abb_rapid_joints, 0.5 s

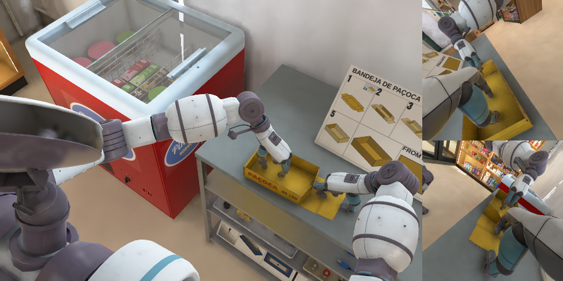R joints 57 40 -23 71 86 -87 -82, 727 -363 2, 1 8 -100, 6 99 8, 27, tips 24 25 134, 25 90 135, 8 54 93. L joints 77 12 -61 70 77 -69 -51, 737 -146 22, 0 0 -100, 8 100 0, 22, tips 22 -28 153, 22 -88 154, 9 -54 90. Torso joints 468. Base. Camera 8 -383 1122, 52 34 -78, 50 -86 -4
T_ROB_R: MoveAbsJ [57.2,39.6,-23.2,70.8,86.2,-86.8,-81.9], vmax, fine, tool0;
T_ROB_R: g_MoveTo 27.0;
T_ROB_R: Set_thumb [24.3,24.7,133.7];
T_ROB_R: Set_index [25.1,89.8,134.9];
T_ROB_R: Set_middle [8.2,54.4,93.1];
T_ROB_L: MoveAbsJ [77.3,11.6,-61.4,70.3,77.5,-68.8,-50.8], vmax, fine, tool0;
T_ROB_L: g_MoveTo 22.2;
T_ROB_L: Set_thumb [21.8,-28.2,153.1];
T_ROB_L: Set_index [22.3,-87.8,154.0];
T_ROB_L: Set_middle [8.7,-53.7,90.1];
Set_torso [467.8];
Set_base [0.0,0.0,0.0];

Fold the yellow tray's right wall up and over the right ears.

T_ROB_R: MoveAbsJ [57.8,39.7,-23.0,73.2,86.5,-87.6,-79.2], vmax, fine, tool0;
T_ROB_R: g_MoveTo 25.2;
T_ROB_R: Set_thumb [24.4,27.1,133.2];
T_ROB_R: Set_index [25.1,90.0,134.9];
T_ROB_R: Set_middle [8.2,54.4,92.3];
T_ROB_L: MoveAbsJ [77.1,11.5,-61.6,69.6,77.4,-68.6,-51.3], vmax, fine, tool0;
T_ROB_L: g_MoveTo 24.6;
T_ROB_L: Set_thumb [21.6,-26.7,153.5];
T_ROB_L: Set_index [22.2,-88.5,155.0];
T_ROB_L: Set_middle [8.7,-54.7,91.2];
Set_base [0.0,0.1,0.0];
